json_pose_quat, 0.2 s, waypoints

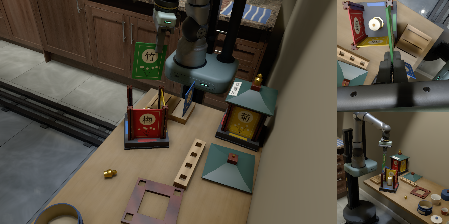R 454 17 312, 5 -9 -99, -83 -56 1, 2. Camera 1120 321 686, -71 -27 -65, -41 91 8
{"arm": {"position": [0.454, 0.017, 0.312], "rotation": [0.026, 0.883, -0.466, 0.044], "gripper": 0.002}}

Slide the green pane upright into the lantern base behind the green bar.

{"arm": {"position": [0.459, 0.017, 0.298], "rotation": [0.028, 0.872, -0.485, 0.049], "gripper": 0.000}}
